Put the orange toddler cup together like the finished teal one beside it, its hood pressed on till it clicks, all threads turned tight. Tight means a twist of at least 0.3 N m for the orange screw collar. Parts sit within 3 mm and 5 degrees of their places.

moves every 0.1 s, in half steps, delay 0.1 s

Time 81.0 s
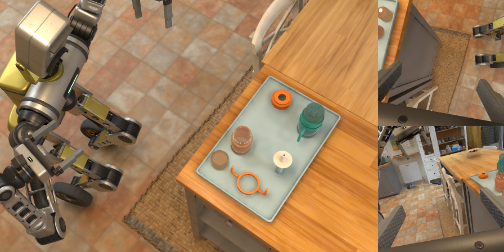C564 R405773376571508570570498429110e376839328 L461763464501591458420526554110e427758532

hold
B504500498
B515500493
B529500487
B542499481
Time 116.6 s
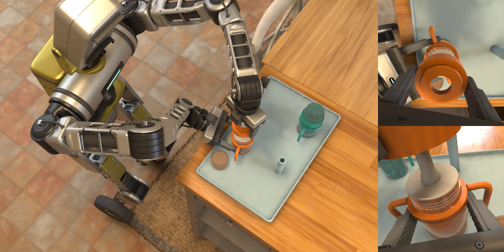C564 R528822392586540469466500406067e463749361 L526797393500600500563500422067e512747463

hold
hold
L500520500
L502540500
L502548500
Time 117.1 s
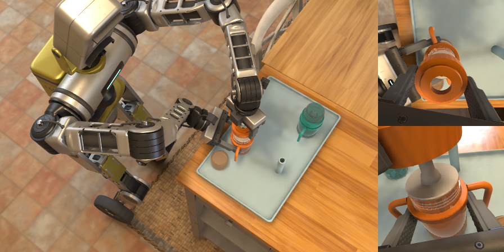C564 R528822392586540469466500406067e463749361 L527802393500600500563500422067e513749463

L500540498
L498524500
L500508500
hold
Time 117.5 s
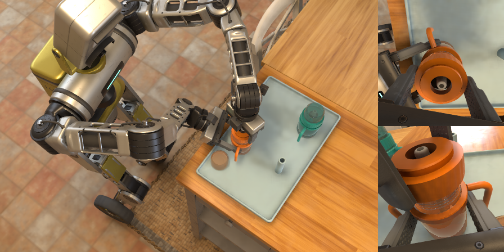C564 R528822392586540469466500406067e463749361 L526807392500600500563500422067e513751463

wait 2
L500502498
L500506498
L500508500
L500506500
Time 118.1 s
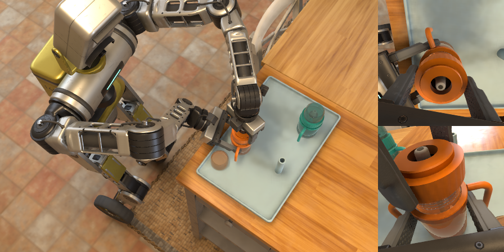C564 R528822392586540469466500406067e463749361 L526808392500600500563500422067e514752463

L500506500
L500508500
L500508500
hold
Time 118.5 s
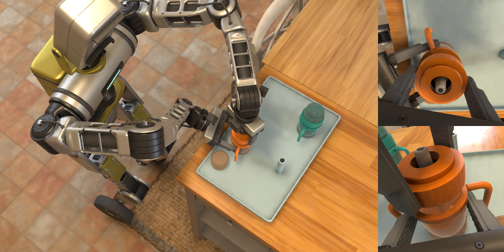C564 R528822392586540469466500406067e463749361 L527809392500600500563500422067e514753463

L500502500
hold
hold
L500504500
L500508500498506500500
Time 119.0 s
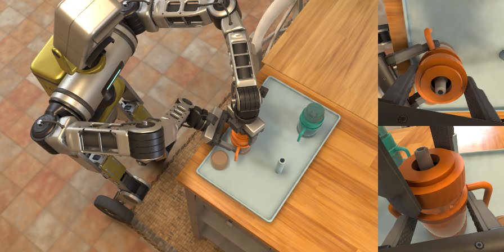C564 R528822392586540469466500406067e463749361 L526810392500600500562500422067e514753463

L500508500498542500500e502502502
L500504500498582498500e502502502
L500504500498600498500
L502504500500604500500
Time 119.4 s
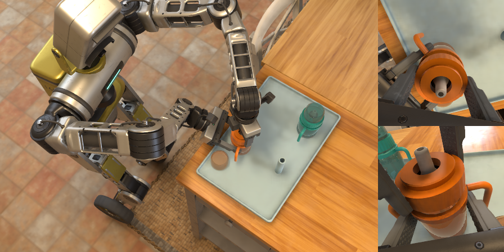C564 R528822392586539469466500406067e463749361 L526811392500600500519500402067e514754464

L502504500500606500500
L500504500498606500500
L500504500498604500500
L500504500498604500500
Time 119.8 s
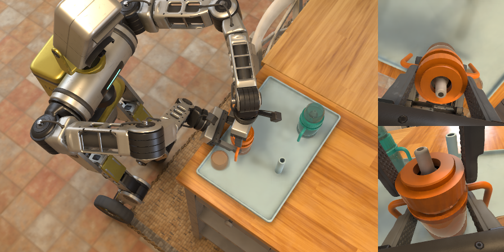C564 R528822392586540469466500406067e463749361 L526811392500600500445500416067e515756464

L500504498498606500500
L500504500500606500500
L500504500500604500500
L500504500500604500500
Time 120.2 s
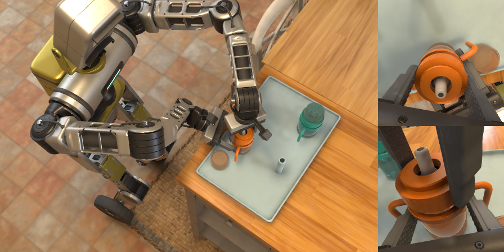C564 R528822392586540469466500406067e463749361 L526811392500600500401500487067e515758464

L500504500500606500500
L500504500500606500500
L500504500500604500500e500502500
L500504500500604500500
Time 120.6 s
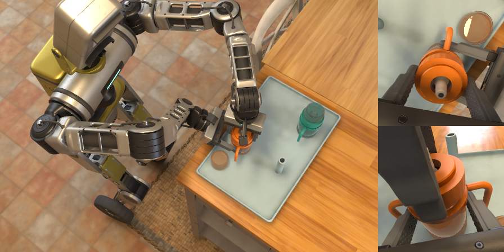C564 R528822392586540469466500406067e463749361 L526811392500600500414500552067e515760464

L500504500500606500500
L500504500500606500500
L500504500500604500500
L500504500500604498500
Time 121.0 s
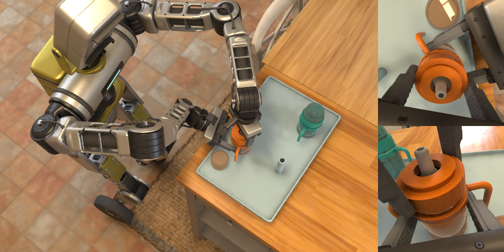C564 R528822392586540469466500406067e463749361 L526811392500600500474500597067e516761464

L500504500500606498500
L500504500500606500500
L500504500500606500500
L500504500500604500500
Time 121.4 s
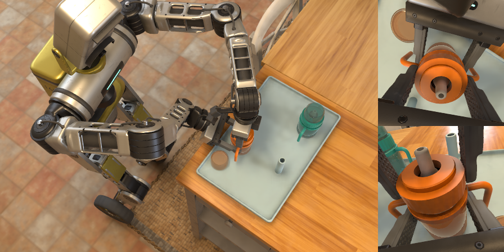C564 R528822392586540469466500406067e463749361 L526811392500600500549500587067e516762464

L500504500500604500500
L500504500500598500500
L500504500500564500500
hold
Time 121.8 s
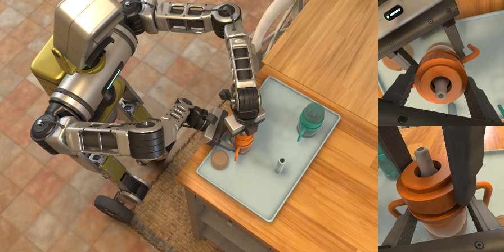C564 R528822392586540469466500406067e463749361 L526811392500600500592500539067e516763464

hold
hold
L500504500500502500513
hold
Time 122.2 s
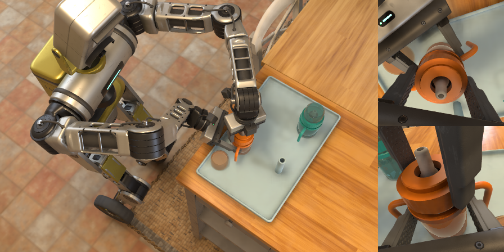C564 R528822392586540469466500406067e463749361 L526811392500600500592500538080e516764464

L500502500500500500500
hold
L500500500500476500500
L500500500500434500500e498488498
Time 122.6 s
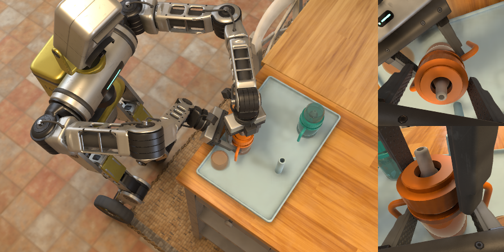C564 R528822392586540469466500406067e463749361 L526812392500600500586500550080e516764464

L500500500500404500500
L500498500500394500500
L500498500500394500500
L500500500500394500500
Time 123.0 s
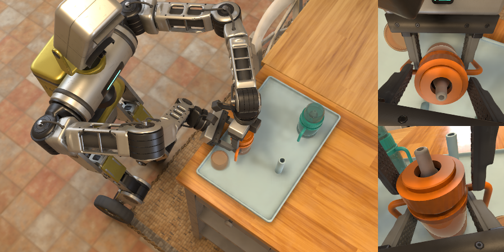C564 R528822392586540469466500406067e462749361 L527812392500600500527500596080e516762464

L500500500500392500500
L500500500500392502500
L500500500500394502500
L500500500500394500500
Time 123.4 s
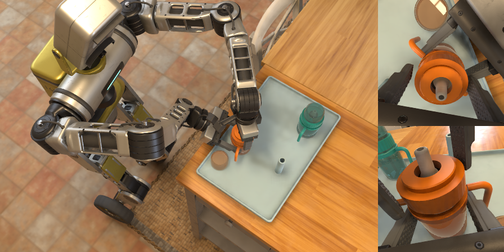C564 R528822392586540469466500406067e462749361 L526812392499600500458500591080e516761464

L500500500500392500500
L500500500500392500500
L500500500500394500500
L500500500500394500500e498486498
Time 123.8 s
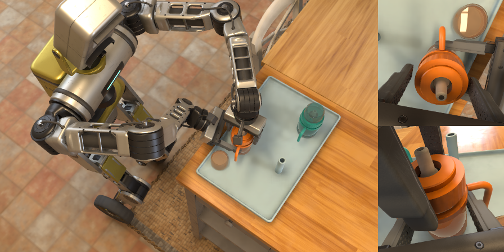C564 R528822392586540469466500406067e462749361 L527812392500600500403500525080e515760464

L500500500500394500500
L500500500500392500500
L500500500500392500500
L500500500500394500500
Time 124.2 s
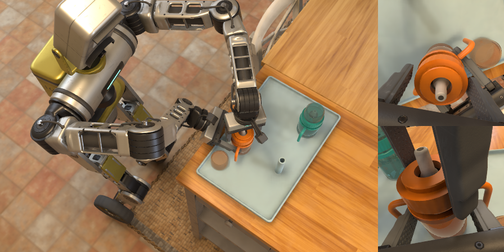C564 R528822392586540469466500406067e463749361 L527812392500600500410500456080e515758464

L500500500500394500500
L500500500500392500500
L500500500500392500500
L500500500500394500500
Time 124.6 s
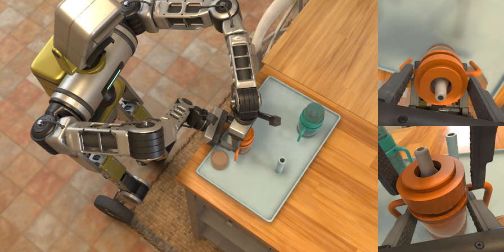C564 R528822392586540469466500406067e463749361 L527812392500600500468500405080e515756464

L500500500500394500500
L500500500500392502500
L500500500500412502500e496484497
L500498500500448500500
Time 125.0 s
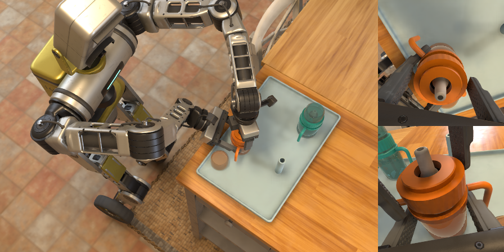C564 R528822392586540469466500406067e463749361 L527812392500600500545500410080e514754464

L500500500500478500500
L500500500500492500500
hold
hold
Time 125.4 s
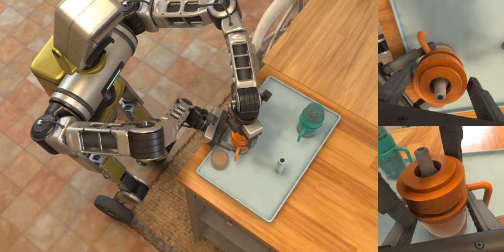C564 R528822392586540469466500406067e463749361 L527812392500600499550500414080e514753463

L500500500500502500460
L500500500500502500460
L500500500500500500460
L500500500500500500490
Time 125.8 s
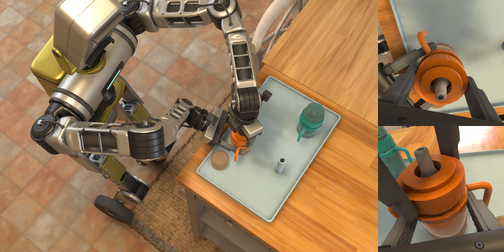C564 R528822392586540469466500406067e463749361 L527812392500600500550500413067e514753463

L500500500500524500490
L500500500500566500490
L500500500500596500500
L500500500500606500500
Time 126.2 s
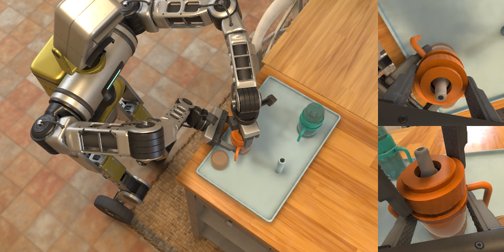C564 R528822392586540469466500406067e463749361 L527812392500600500510500401067e514755463

L500500500500608500500
L500500500498608498500
L500500500498608498500
L500502500500606500500
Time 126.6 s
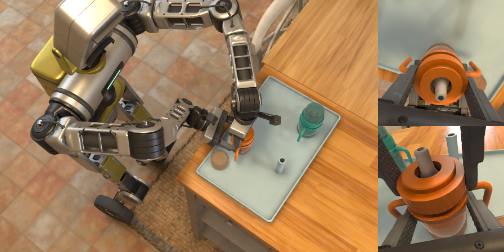C564 R528822392586539469466500406067e463749361 L526812392500600499436499423067e515757464

R500500500 L500500500500606500500
L500500500500608498500
L500500500500608498500
L500502500500608500500
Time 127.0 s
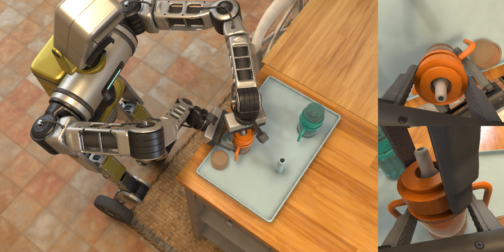C564 R528822392586539469466500406067e463749361 L526812392500600500400500502067e515759464

L500500500498608500500
L502500500498608498500
L500500500498608498500e500498498
L500500500500608498500
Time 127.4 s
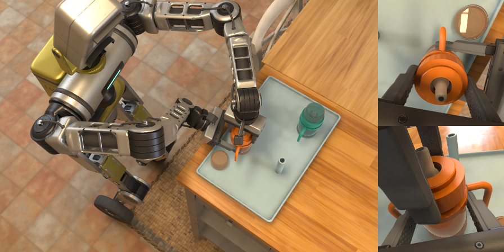C564 R528822392586539469466499406067e463749361 L526812392499600500425500566067e516760464

L500500498500608498500
L502500498498606500500
L502500500498606500500
L502500500498608500500
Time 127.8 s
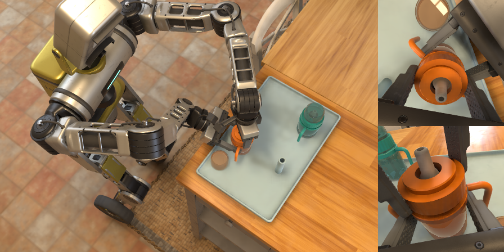C564 R528822392586540469466499406067e463749361 L526812392499600500494500600067e516762463

L500500500498608500500
L500500498498608500500
L500500498498598500500
L500500498498582500500
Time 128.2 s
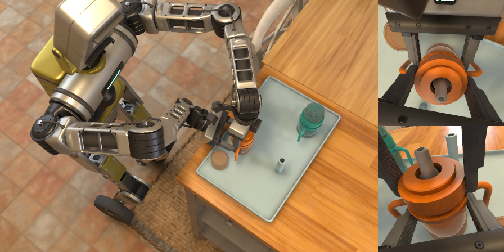C564 R528822392586540469466499406067e463749361 L527812392500600500571500571067e516763463

L500500500498556500500
L500500500498526500500
hold
L500498500500506500500
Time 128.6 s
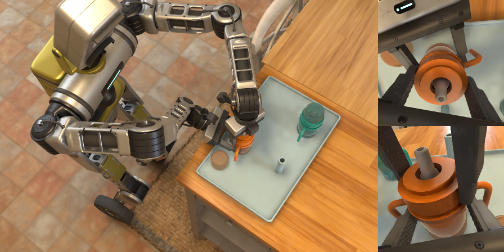C564 R528822392585540467464500407067e463749362 L527812392500600500581500558067e516764464

hold
hold
R500500502500494500513 L500500500498504500517
hold
L500500500
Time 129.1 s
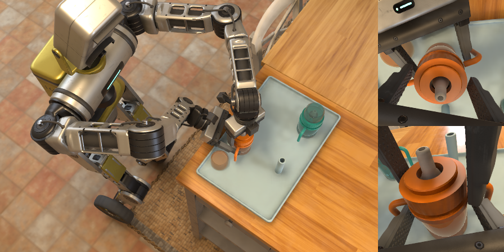C564 R528822392586540468466499406080e463749361 L527812392500600499582500558084e516764464

hold
R489498504 L500488500
R470496511e499490508 L500464500
R455482514502498502500e493476507 L500434500
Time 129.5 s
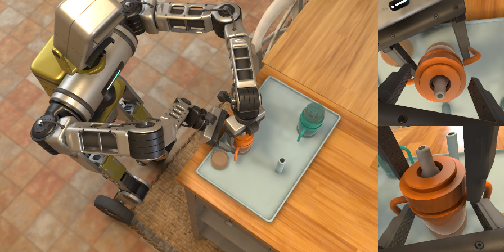C564 R525821393586540469467500406080e462748361 L527809392500600499582501557084e516762464

R453458514503498507500 L501412504500498498500
R464432506504496511500 L507416516495492493500
R479416494505492517500 L517444532486482487500
R485422473504490521500e434430437 L525470543481476484500
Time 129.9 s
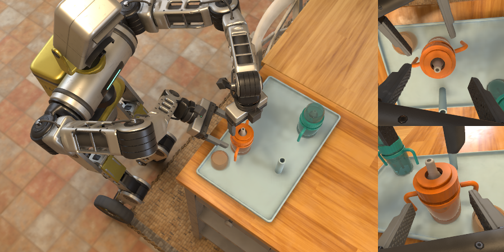C564 R517806393583550475471500404080e455736355 L529792397507599493577499564084e515755468

R479444447506490521500e425444423 L526482546481474482500
R476486434506490521500e435474421 L524484545481474480526e498492575
R477534439506492521500e460508432 L524484545481474480500
R482560456505492517500e484526452 L526486547481474482500
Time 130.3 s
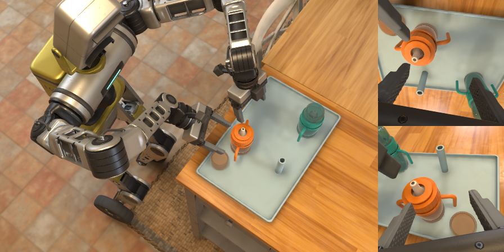C564 R513805382577562482477500403080e442730340 L534789406522596483565499576110e515754485

R490558478504494513500 L526486547481476482500
R496536491 L526484546481476482500
R498516498501500504500 L526484547481474482500
R500504500500500502500 L526484547481474482500
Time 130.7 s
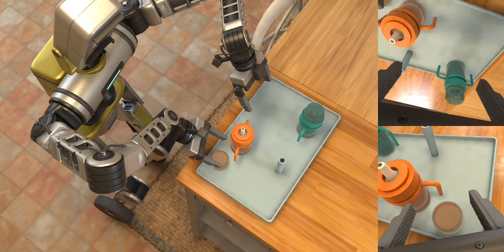C564 R511813379573567485480500402080e443734336 L539786416538589475549504587110e512755499

L525482549481474482500
L525482549481474480500
L525482549481474480500
L526484547481476482500
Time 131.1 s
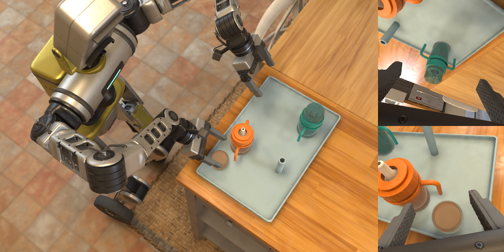C564 R511813379573567485480500402080e443734336 L546781428557577472531512594110e508758511

L524484547481476482500
L521486541484478485500
L515490531490484488500
L509494520493490493500
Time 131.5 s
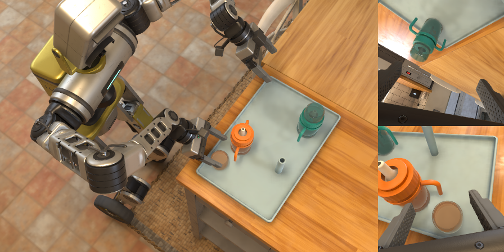C564 R511813379573567485480500402080e443734336 L549779435568568473519519596110e504761519

L504498509
hold
hold
hold
R500520498500500500494
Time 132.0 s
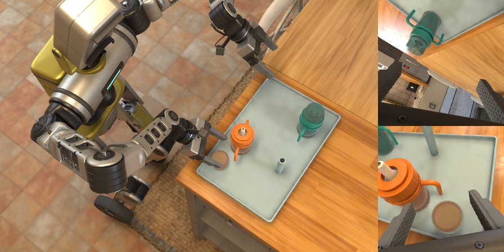C564 R511813379573567485480500402080e443734336 L550779436569567473518521596110e503761520

R500540498
R500556498e525538498
R500558500500500498500e526540503
R500552500e522536502
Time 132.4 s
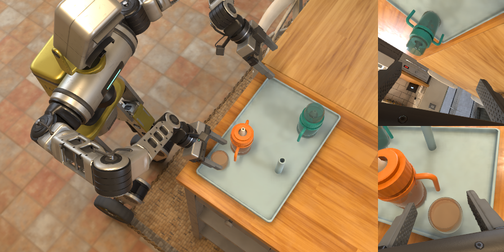C564 R511824379573566485480500402074e448742336 L550779436569567473518520596110e503761520

R500540500
R500522500
hold
hold
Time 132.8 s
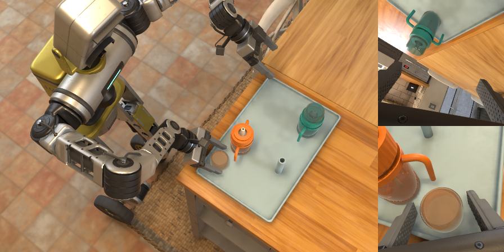C564 R511829379573566485480500402074e450746336 L550779436569567473518520596110e503761520

R500500500500500500460
R500500500500500500460
R500500500500500500460
R500498500500500500490
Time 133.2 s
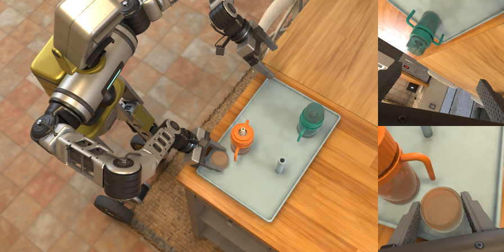C564 R511829379573566485480500402057e450746336 L550779436569567473518520596110e503761520

R500498500500500500490
R500500500500500500490
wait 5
R500476500
R500448500e480460500
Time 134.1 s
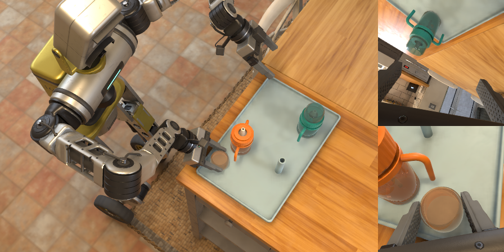C564 R511829379573566485480500402057e449745336 L550779436569567473518520596110e503761520

R498424500501500504500e465436502
R498408502501500506500e453426501
R500398500501500508500e444426504
R502396502502500509500e444432506
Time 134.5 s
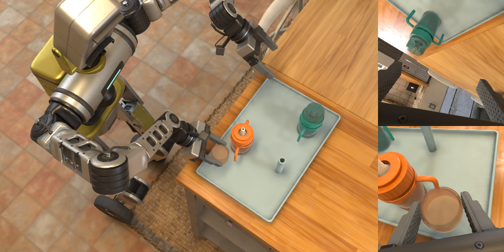C564 R511809379571569485480500402057e440730336 L550779436569567473518520596110e503761520

R516404511502500511500e461446515
R534418523502500513500e489466528
R559452542503500515500e528492544
R576486553503500515500e557516553
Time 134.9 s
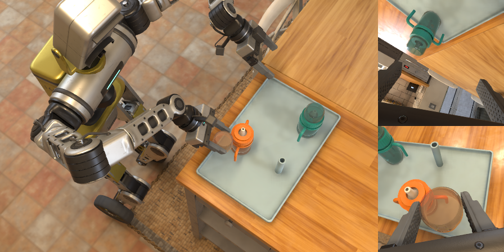C564 R518792383564575487480500402057e437723342 L550779436569567473518520596110e503761520

R572514548504500513500e564530550
R554528537502500509500
R529536520
R509538506
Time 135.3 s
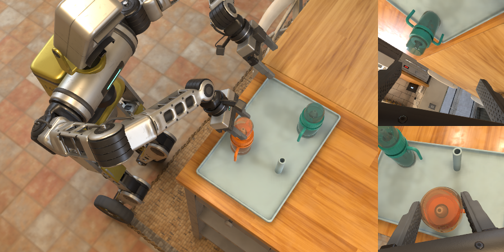C564 R530795391559580488480500402057e448729351 L550779436569567473518520596110e503761520

R502524498500500500500
hold
hold
R498500500
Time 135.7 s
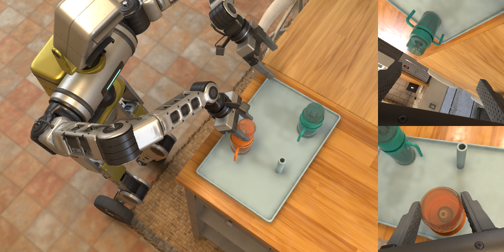C564 R530800392559580488480500402057e450730351 L550779436569567473518520596110e503761520

R498502500
R498508500
R496514499
R494512501
R491506502498500498500
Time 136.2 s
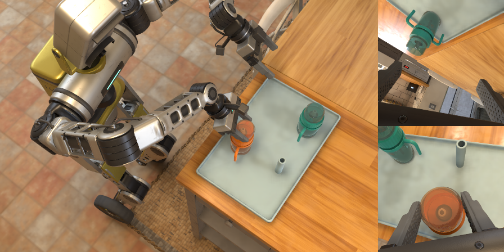C564 R529802392559580488480500402057e450731351 L550779436569567473518520596110e503761520

R492504501496500489500
R494504501496500479500
R496506501495500475500
R496504501495500475500
